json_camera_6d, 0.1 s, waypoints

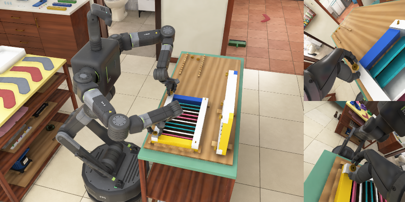R 19 173 1526, 3 78 63, -88 -27 38, 33, tips 15 23 124, 24 71 125, 6 71 125, -9 39 66, -21 39 59. L 125 -56 1805, 3 78 63, -53 54 -65, 32, tips 15 -23 124, 24 -70 125, 6 -71 125, -10 -41 66, -22 -40 59. Base. Camera 1171, -3 -78 -63
{"right": {"position": [0.019, 0.173, 1.526], "rotation": [-0.471, 0.565, -0.677, -0.882, -0.275, 0.384], "gripper": 0.033, "thumb": [0.015, 0.023, 0.124], "index": [0.024, 0.071, 0.125], "middle": [0.006, 0.071, 0.125], "ring": [-0.009, 0.039, 0.066], "little": [-0.021, 0.039, 0.059]}, "left": {"position": [0.125, -0.056, 1.805], "rotation": [0.845, 0.316, -0.432, -0.534, 0.542, -0.649], "gripper": 0.032, "thumb": [0.015, -0.023, 0.124], "index": [0.024, -0.070, 0.125], "middle": [0.006, -0.071, 0.125], "ring": [-0.010, -0.041, 0.066], "little": [-0.022, -0.040, 0.059]}, "base": [0.000, 0.000, 0.000]}

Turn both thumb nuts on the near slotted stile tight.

{"right": {"position": [0.018, 0.173, 1.525], "rotation": [-0.479, 0.562, -0.674, -0.877, -0.280, 0.390], "gripper": 0.026, "thumb": [0.015, 0.027, 0.124], "index": [0.024, 0.066, 0.125], "middle": [0.006, 0.066, 0.125], "ring": [-0.010, 0.040, 0.067], "little": [-0.021, 0.039, 0.060]}, "left": {"position": [0.125, -0.057, 1.806], "rotation": [0.835, 0.326, -0.443, -0.549, 0.536, -0.641], "gripper": 0.026, "thumb": [0.015, -0.027, 0.124], "index": [0.024, -0.065, 0.125], "middle": [0.006, -0.067, 0.125], "ring": [-0.010, -0.041, 0.066], "little": [-0.021, -0.039, 0.060]}, "base": [0.000, 0.000, 0.000]}
